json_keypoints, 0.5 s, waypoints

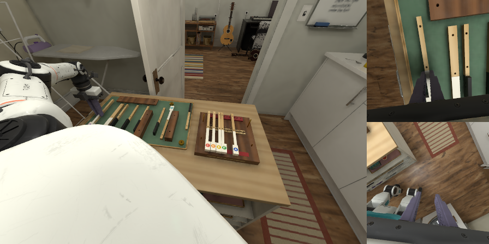R 310 -290 1075, 0 0 -100, -1 -100 0, 40. L 158 815 846, 0 0 -100, 66 -76 0, 11. Base. Head 48 44. Camera 125 61 1350, 48 53 -70, 75 -67 0
{"right": {"points": [310.2, -290.5, 1194.9, 310.6, -260.0, 1075.0, 310.2, -319.8, 1074.7]}, "left": {"points": [158.2, 815.6, 966.1, 168.4, 803.6, 846.2, 148.2, 826.9, 846.1]}, "base": [0.0, 0.0, 0.000], "head": [0.842, 0.771]}

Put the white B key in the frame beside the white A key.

{"right": {"points": [310.1, -290.7, 1194.9, 310.6, -260.2, 1075.1, 310.2, -320.0, 1074.8]}, "left": {"points": [166.3, 803.6, 1051.6, 172.9, 795.7, 931.7, 159.8, 810.8, 931.6]}, "base": [-0.1, 0.0, 0.000]}
